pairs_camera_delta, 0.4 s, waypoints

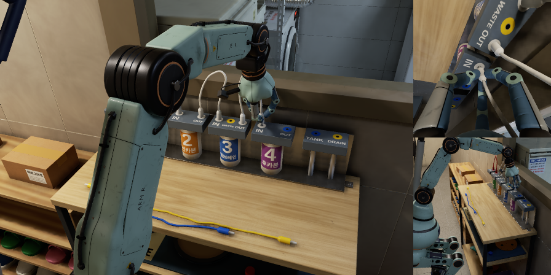R 152 -62 1012, 22 65 73, 30 -76 58, 9, tips 0 -12 145, 11 6 145, -11 7 145. Base. Camera 718, -5 -82 -57

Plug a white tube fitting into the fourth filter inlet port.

position x=+1 y=+5 z=+3 rotation rx=-0.1 ry=+0.0 rz=+0.0 grip=-9 thumb thumb_x=+0 thumb_y=+17 thumb_z=-10 index index_x=-22 index_y=-12 index_z=-15 middle middle_x=+21 middle_y=-12 middle_z=-15 | base forward=+0 left=+0 turn_left=+0.0
